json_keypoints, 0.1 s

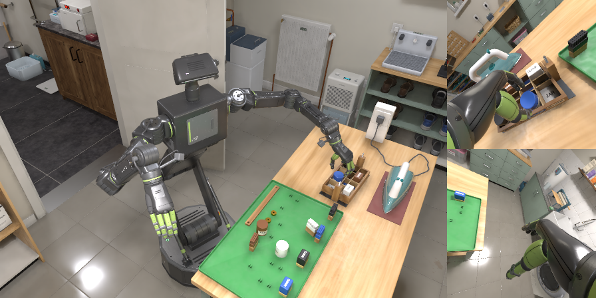R 521 -397 350, 0 0 -100, 99 -16 0, 96, tips 15 -12 123, 21 106 124, 4 106 125, -13 107 122, -28 104 102. L 528 492 99, 0 -1 -100, -96 -26 0, 53, tips 15 -13 124, 24 -81 126, 6 -81 125, -10 -41 65, -22 -39 59. Base. Camera 1223 -668 1256, -63 44 -64, 57 82 0
{"right": {"points": [520.7, -396.4, 470.0, 463.6, -387.2, 349.9, 578.0, -406.3, 350.0], "thumb": [15.0, -12.0, 123.1], "index": [21.1, 105.6, 124.2], "middle": [4.0, 106.3, 125.3], "ring": [-12.5, 106.7, 121.6], "little": [-28.1, 104.4, 102.2]}, "left": {"points": [527.6, 493.3, 218.6, 492.4, 482.6, 98.6, 563.2, 501.9, 98.6], "thumb": [15.2, -12.6, 124.4], "index": [24.0, -81.3, 125.6], "middle": [6.3, -80.8, 125.1], "ring": [-9.9, -40.7, 65.2], "little": [-21.6, -39.2, 59.1]}, "base": [0.0, 0.0, 0.000]}

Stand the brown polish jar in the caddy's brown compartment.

{"right": {"points": [520.6, -396.8, 469.9, 463.6, -387.4, 349.8, 578.0, -406.5, 350.0], "thumb": [14.9, -12.0, 123.1]}, "left": {"points": [529.2, 454.4, 240.3, 491.6, 442.8, 120.4, 567.1, 464.1, 120.3], "thumb": [15.2, -10.2, 124.4], "index": [24.0, -83.7, 125.5], "middle": [6.3, -83.9, 125.1], "little": [-21.7, -39.4, 59.2]}, "base": [0.0, -0.1, 0.000]}
